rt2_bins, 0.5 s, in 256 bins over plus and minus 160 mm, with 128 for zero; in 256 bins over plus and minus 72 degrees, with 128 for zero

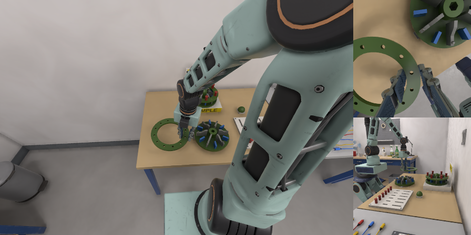R 346 66 914, 0 0 -100, -39 -92 0, 31. Base. Camera -3 130 1463, 65 -4 -76, -6 -100 0

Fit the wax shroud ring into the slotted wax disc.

0 133 29 132 128 128 120 228 128 128 128
